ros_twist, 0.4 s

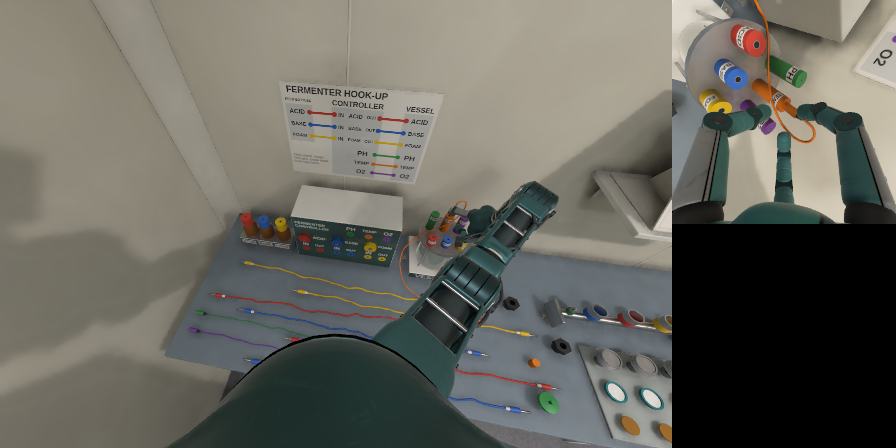R 586 -381 279, 73 13 -67, 68 -6 73, 36, tips 0 -26 153, 23 13 152, -22 13 152. Base. Camera 105 -1 875, 61 -1 -79, -1 -100 0

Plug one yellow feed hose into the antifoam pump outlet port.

twist: {linear: {x: -0.016, y: -0.003, z: 0.012}, angular: {x: 0.00, y: 0.00, z: 0.00}}
gripper: {position: 0.036}
thumb: {thumb_x: 0.000, thumb_y: 0.000, thumb_z: 0.000}
index: {index_x: 0.000, index_y: 0.000, index_z: 0.000}
middle: {middle_x: 0.000, middle_y: 0.000, middle_z: 0.000}
cmd_vel: {linear: {x: 0.000, y: 0.000}, angular: {z: 0.000}}
